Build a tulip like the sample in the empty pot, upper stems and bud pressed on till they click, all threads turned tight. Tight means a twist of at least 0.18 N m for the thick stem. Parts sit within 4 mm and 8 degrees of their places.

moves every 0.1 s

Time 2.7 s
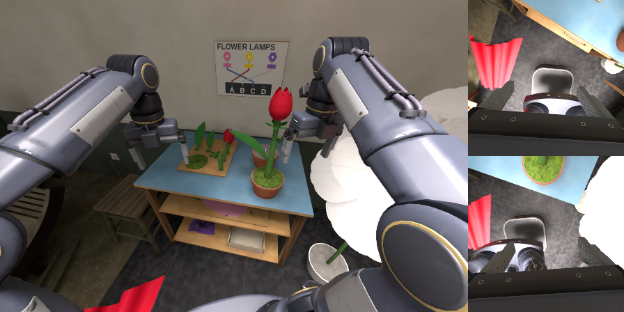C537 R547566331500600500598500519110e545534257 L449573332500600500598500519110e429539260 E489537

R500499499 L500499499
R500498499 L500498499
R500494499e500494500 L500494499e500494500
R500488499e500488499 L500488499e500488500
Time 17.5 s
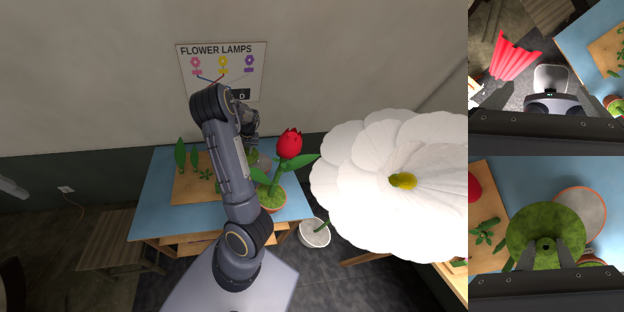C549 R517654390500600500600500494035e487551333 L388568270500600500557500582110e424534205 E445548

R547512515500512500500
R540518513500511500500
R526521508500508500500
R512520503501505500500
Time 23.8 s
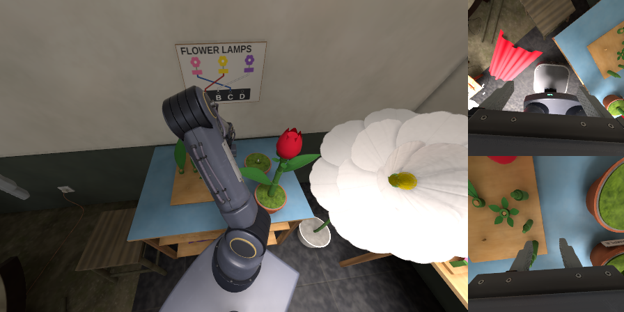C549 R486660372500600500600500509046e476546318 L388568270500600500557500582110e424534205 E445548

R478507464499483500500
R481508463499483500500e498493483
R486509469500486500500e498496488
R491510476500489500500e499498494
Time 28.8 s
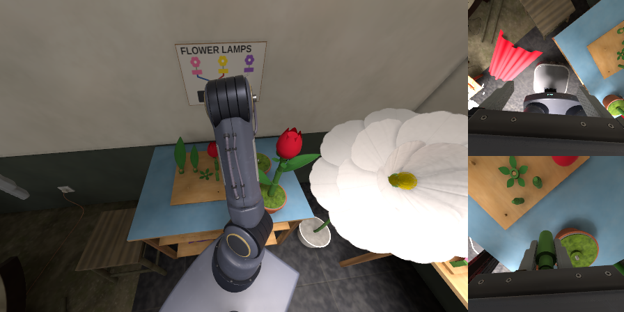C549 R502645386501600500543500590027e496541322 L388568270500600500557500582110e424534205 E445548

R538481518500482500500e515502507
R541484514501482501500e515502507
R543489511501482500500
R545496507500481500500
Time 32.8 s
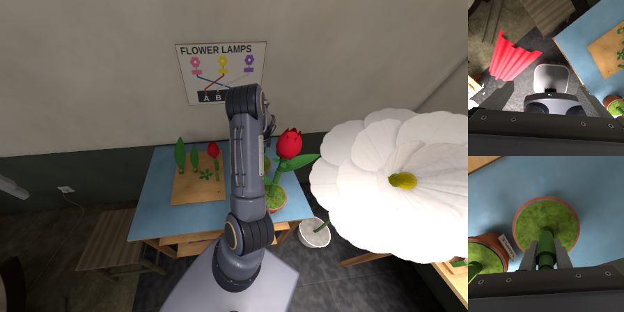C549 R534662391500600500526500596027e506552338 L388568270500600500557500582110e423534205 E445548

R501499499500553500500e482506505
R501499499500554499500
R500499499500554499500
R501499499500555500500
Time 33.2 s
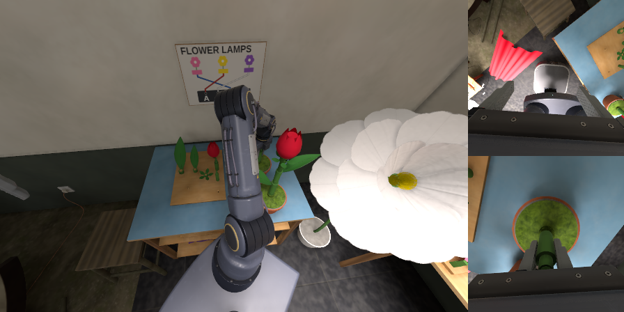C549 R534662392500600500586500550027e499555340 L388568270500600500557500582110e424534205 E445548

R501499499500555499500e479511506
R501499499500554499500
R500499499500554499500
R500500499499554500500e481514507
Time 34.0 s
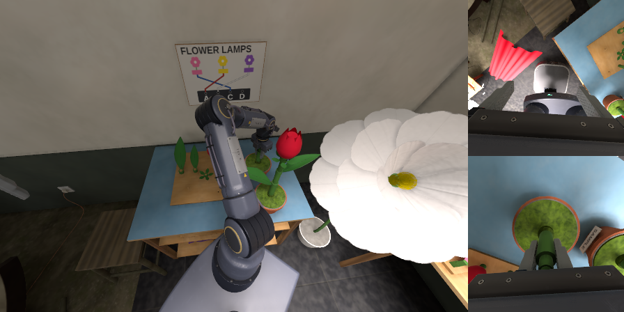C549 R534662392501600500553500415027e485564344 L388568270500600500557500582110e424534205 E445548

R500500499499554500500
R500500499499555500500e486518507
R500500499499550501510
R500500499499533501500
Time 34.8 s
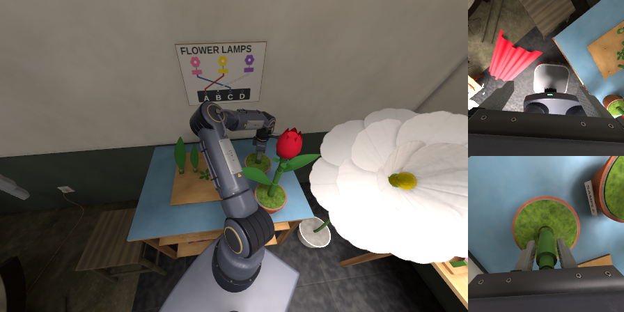C549 R534662392500600499482499402037e479571347 L388568270500600500557500582110e424534205 E445548

R500499498500459500500
R500499499500449500500
R500499498500447500500e512487495
R500499499500446500500
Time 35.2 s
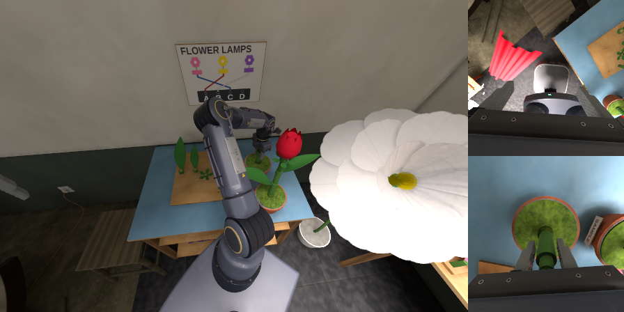C549 R534662391500600499551499414037e483566345 L388568270500600500557500582110e424534205 E445548

R500499499500447500500
R501498499501446500500e516487495
R501499499501447500500
R500499498500447500500
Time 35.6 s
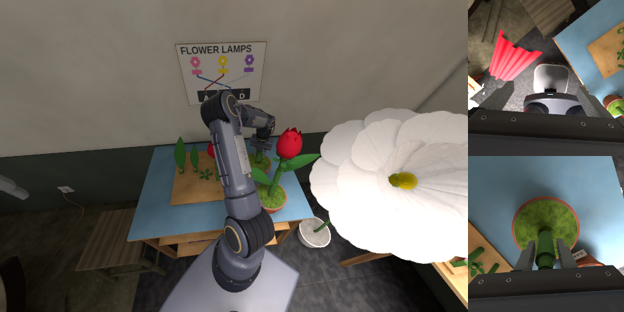C549 R534662392501600500597499474037e489560343 L388568270500600500557500582110e424534205 E445548

R500499499500447500500
R501498499500446500500e516490496
R500498499500447500500
R500499499500447500500
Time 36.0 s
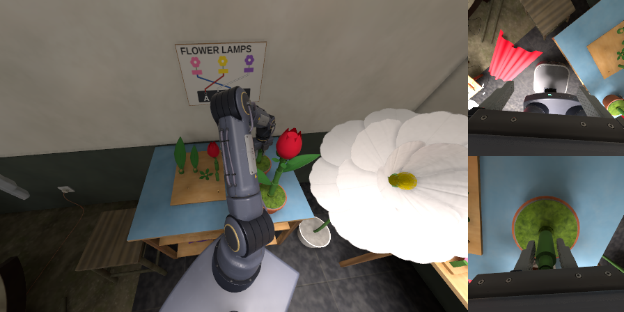C549 R534662392500600500587500549037e497556341 L388568270500600500557500582110e424534205 E445548

R500499499500447500500
R500499499500447500500e515494496
R500499499501447500500
R501499498501447500500
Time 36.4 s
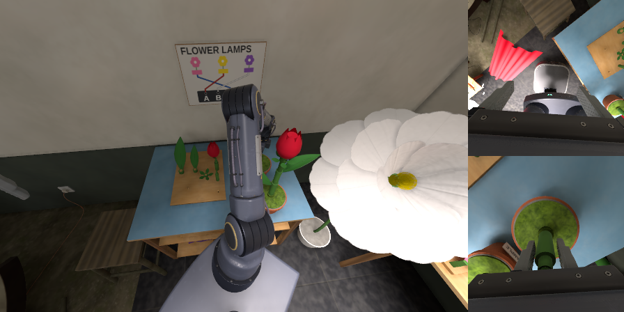C549 R534662392500600501530499595037e504553339 L388568270500600500557500582110e424534205 E445548

R500499498500447500500
R500499499500446500500e513497497
R500499499500450500500
R500498499500467500500
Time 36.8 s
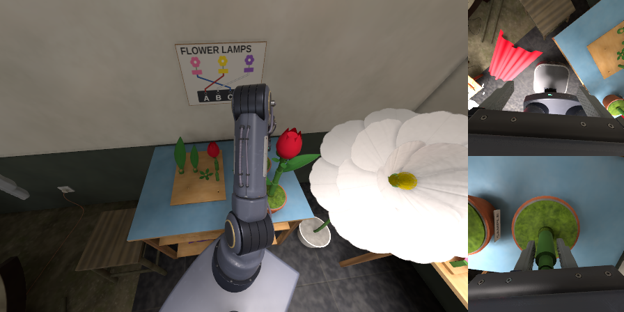C549 R534662392500600500458500591037e510551338 L388568270500600500557500582110e424534205 E445548

hold
hold
R500499498500500500483
hold
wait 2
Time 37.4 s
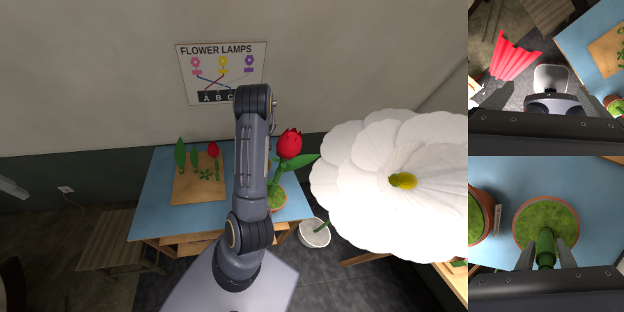C549 R534662392500600500454500589033e511551337 L388568270500600500557500582110e424534205 E445548

hold
hold
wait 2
R501499499501501500504
R501499499501504500500
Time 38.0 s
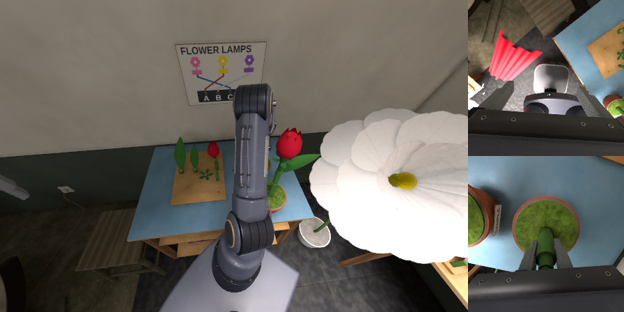C549 R534662392500600500455500589027e511551337 L388568270500600500557500582110e424534205 E445548

R501499499500521500500
R501500499500541500500
R501500499501551500500e484504504
R500500499500554500500
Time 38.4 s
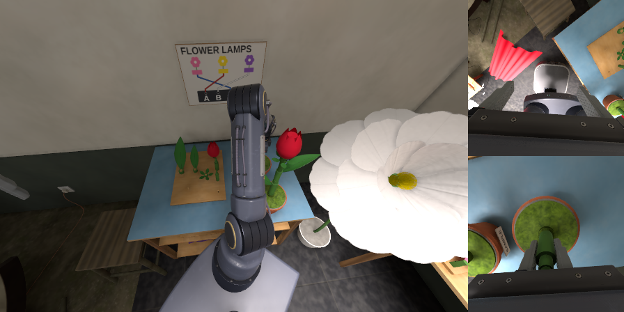C549 R534662392500600500509500600027e507552338 L388568270500600500557500582110e424534205 E445548

R501500499500555500500
R501500499500555500500
R501500499500554500500e481507505
R501500499500554500500
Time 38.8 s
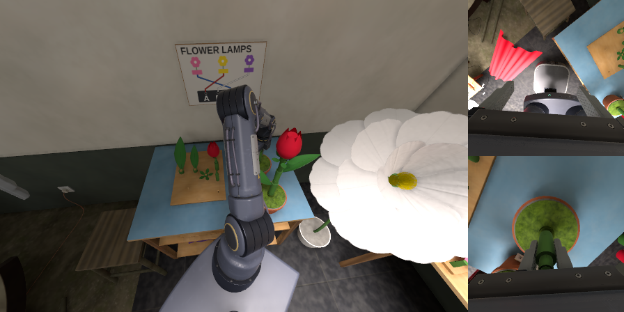C549 R534662392500600500576500565027e501554340 L388568270500600500557500582110e424534205 E445548

R501500499500555500500
R501500499500554500500
R501500499500554500500e479512506
R501500499500554500500
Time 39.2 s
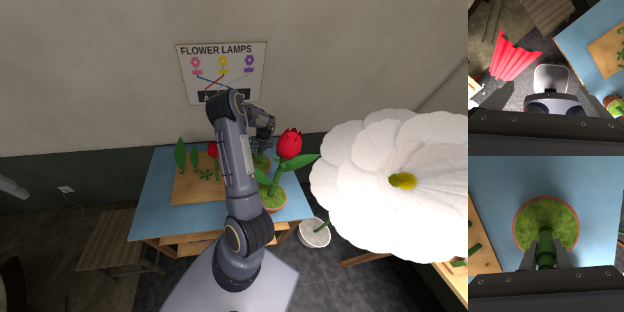C549 R534662392500600500600500493027e493558342 L388568270500600500557500582110e424534205 E445548

R501500499500555500500
R500500499500554500500
R501500499499555500500e481516506
R501500499499554500500
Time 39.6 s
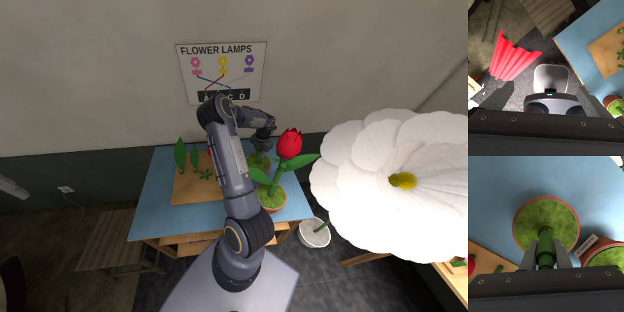C549 R534662392500600500566500425027e486563344 L388568270500600500557500582110e424534205 E445548

R501500499499553500500
R500500499500553500500e485516506
R500500499500555500500
R500500499499551500510
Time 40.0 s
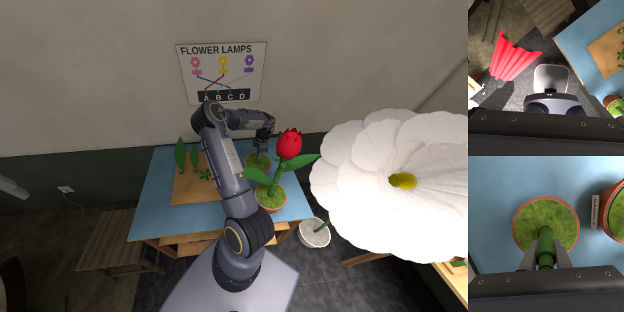C549 R534662392500600500496500400027e480569346 L388568270500600500557500582110e424534205 E445548

R500500499500532500500
Re496506502
hold
R501499498499496500500
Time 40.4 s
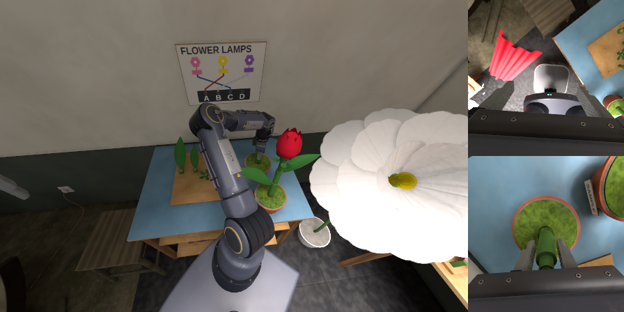C549 R534662392500600500478500402037e478572347 L388568270500600500557500582110e424534205 E445548

R501498498500479500500
R500499498500459501500e509489497
R500499498500449500500
R501499499500446500500
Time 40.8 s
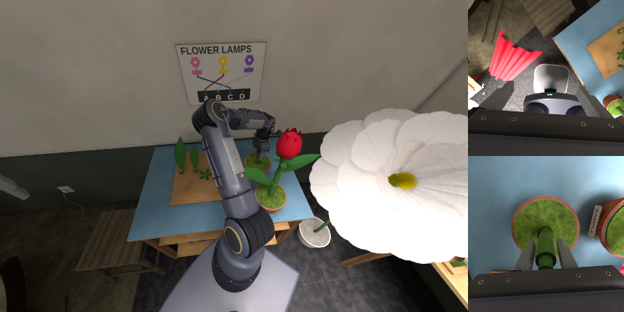C549 R534662391500600499534499406037e481568346 L388568270500600500557500582110e424534205 E445548

R500499499500446500500e514486495
R500499499500447500500
R500499499500447500500
R501498499501447500500e515488495
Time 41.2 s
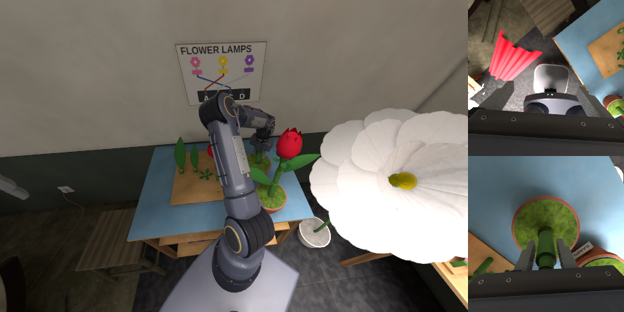C549 R534662392501600499590499456037e488562344 L388568270500600500557500582110e424534205 E445548

R501498499501446500500
R500499498500446500500
R500499499500446500500
R500499499500446500500e516491496
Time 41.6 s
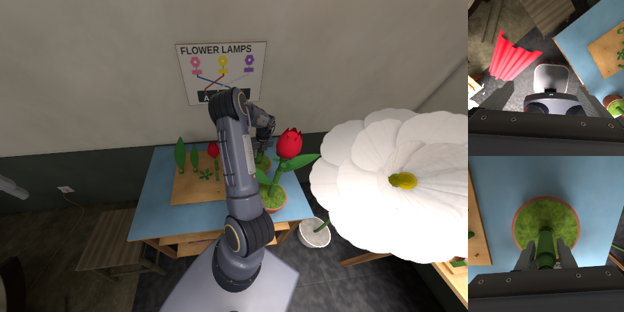C549 R534662392501600500595500532037e495557341 L388568270500600500557500582110e424534205 E445548

R500499499500447500500
R500499499500448500500
R500499499501446500500
R501498499501446500500e515494495
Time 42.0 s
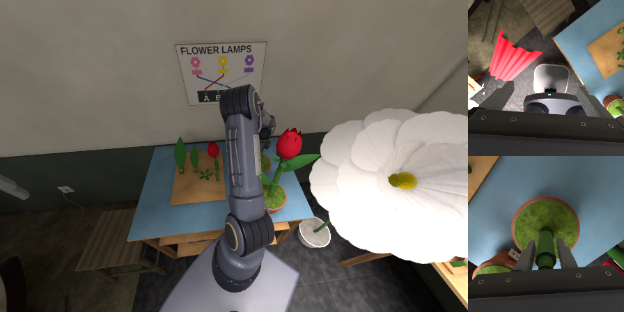C549 R534662392500600501546499589037e503554340 L388568270500600500557500582110e424534205 E445548

R501498498500447500500
R500499499500448500500
R500499499500446500500
R500499499500450500500
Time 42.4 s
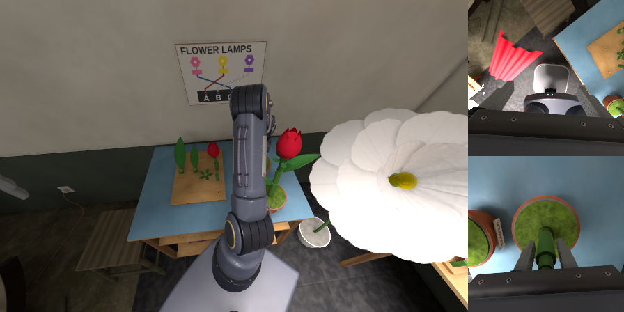C549 R534662392500600500473500596037e509552338 L388568270500600500557500582110e423534205 E445548

R500498499501467500500
hold
hold
R500499499500500500483
hold
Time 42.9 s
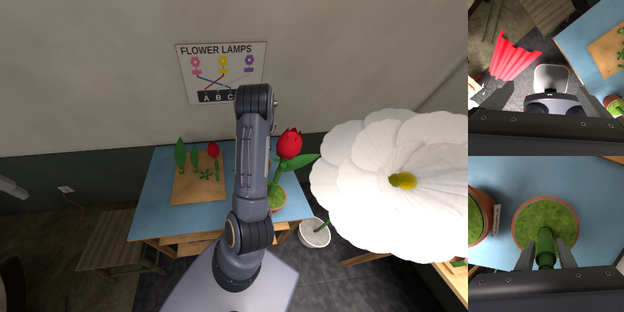C549 R534662392500600501454499589037e511551337 L388568270500600500557500582110e424534205 E445548

hold
hold
hold
hold
hold
R500499499500500500504
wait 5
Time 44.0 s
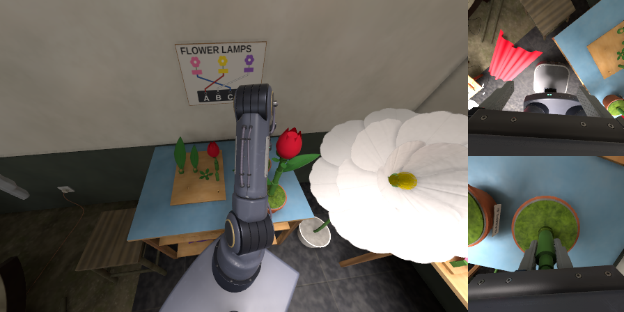C549 R534662392500600500454500589027e511551337 L388568270500600500557500582110e423534205 E445548

R500499499500522500500e491502503
R500500499500543500500
R500500499500553500500
R500500499500554500500
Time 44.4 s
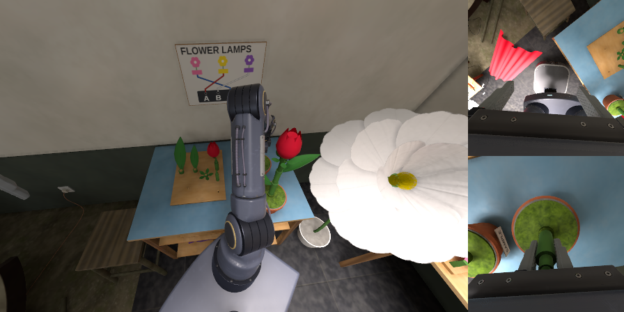C549 R534662392500600500510500599027e507552338 L388568270500600500557500582110e424534205 E445548

R500500499500554500500e482506505
R500500499500553500500
R500500499500553500500
R500500499500554500500e481509505
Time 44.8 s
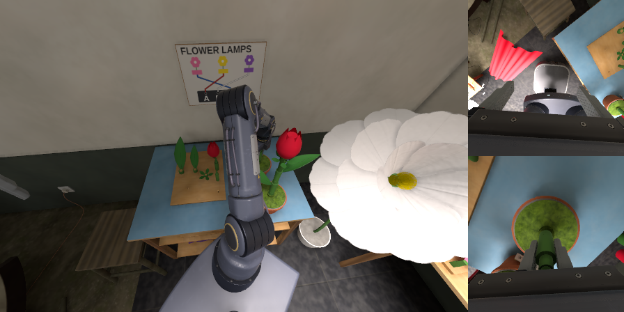C549 R534662392501600500577499564027e501554340 L388568270500600500557500582110e424534205 E445548

R500500499500554500500
R500500499500553500500
R500500499500555500500e481512507
R500500499500554500500
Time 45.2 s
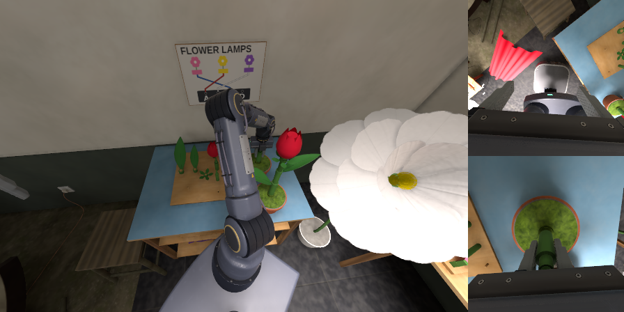C549 R534662391501600500600499494027e493558342 L388568270500600500557500582110e424534205 E445548

R501500499500554500500
R501500499500554500500e482514506
R501500499500554500500
R501500499500553500500
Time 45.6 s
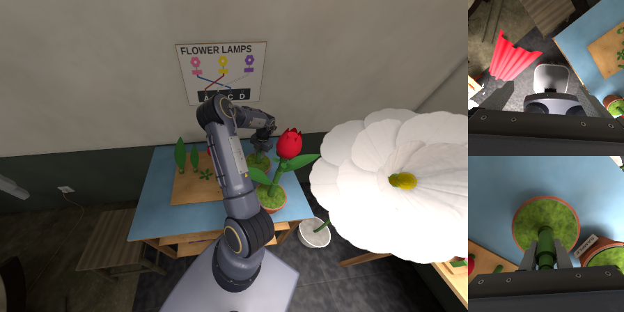C549 R534662391500600500567499426027e486563344 L388568270500600500557500582110e424534205 E445548

R501500499500554500500e484516506
R501500499500554500500
R501500499500554500500
R501500499500549500510e488516505
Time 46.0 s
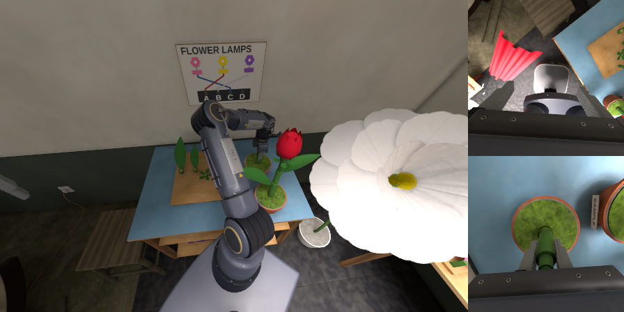C549 R534662392500600500497500400027e480569346 L388568270500600500557500582110e424534205 E445548

R501500499500532500500
R501500499500513500500
hold
R500499498500496500500
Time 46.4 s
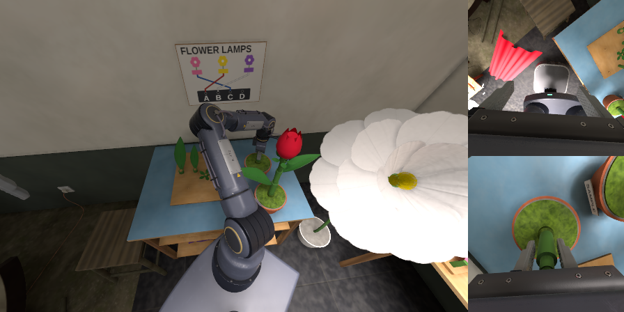C549 R534663392500600500478500403037e478572347 L388568270500600500557500582110e424534205 E445548

R500499498500478500500
R500499498500459500500
R501499498500449500500e512487496
R500499499500447500500
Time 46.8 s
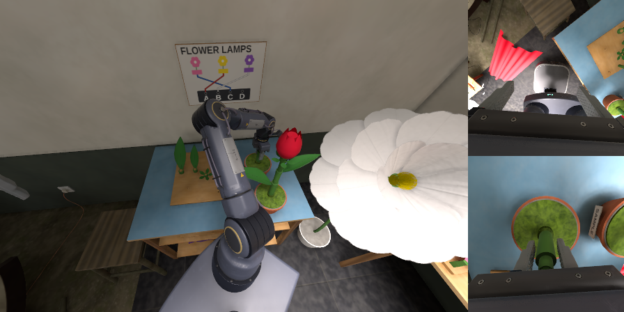C549 R534662391500600499534499406037e481568346 L388568270500600500557500582110e424534205 E445548

R500499499500446500500
R501498499500447500500e514487496
R501498498500447500500
R500499499500446500500
